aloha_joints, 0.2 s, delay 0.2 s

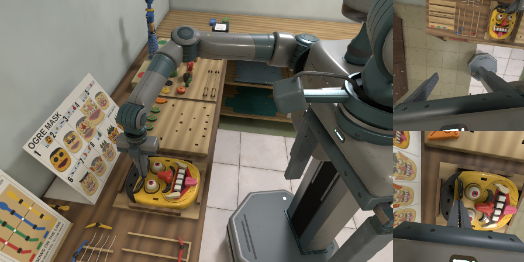R joints 95 9 -110 74 -80 74 -12, 677 -1 42, 0 0 -100, -97 26 0, 3. L joints 6 130 20 107 137 -99 27, 376 435 469, 0 0 -100, 0 -100 0, 128. Torso joints 671. Base. Camera 564 604 795, -9 -73 -68, -99 11 2
[0.113, 2.269, 0.356, 1.872, 2.389, -1.735, 0.465, 1.00, 1.662, 0.158, -1.912, 1.296, -1.389, 1.283, -0.213, 0.02, 0.671, 0.000, 0.000, 0.000]

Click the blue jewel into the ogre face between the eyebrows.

[0.100, 2.274, 0.359, 1.863, 2.389, -1.732, 0.460, 1.00, 1.630, 0.157, -1.924, 1.285, -1.407, 1.261, -0.218, 0.05, 0.670, 0.000, 0.000, 0.000]
